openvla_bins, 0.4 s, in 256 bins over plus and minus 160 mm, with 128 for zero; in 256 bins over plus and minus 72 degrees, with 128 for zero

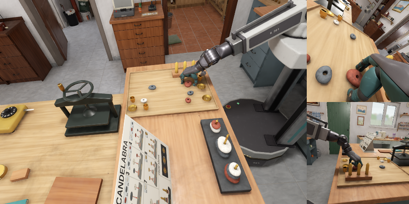R 224 -123 1075, 9 69 72, -90 -26 36, 62, tips 15 9 122, 24 86 123, 6 85 123, -9 31 78, -18 32 70. Base. Camera 1532, -9 -69 -72

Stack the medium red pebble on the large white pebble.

128 128 128 128 128 128 112 128 137 128 128 120 128 128 118 128 128 128 128 128 128 128 128 128 128
